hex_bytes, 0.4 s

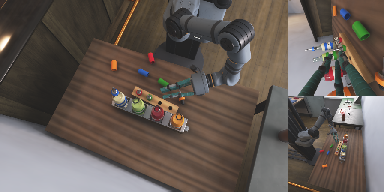R 26 885 294, -96 24 -15, 10 80 59, 28. Camera 984, -8 95 30, 100 8 0

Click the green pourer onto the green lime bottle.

851843A327E78047C1C8B
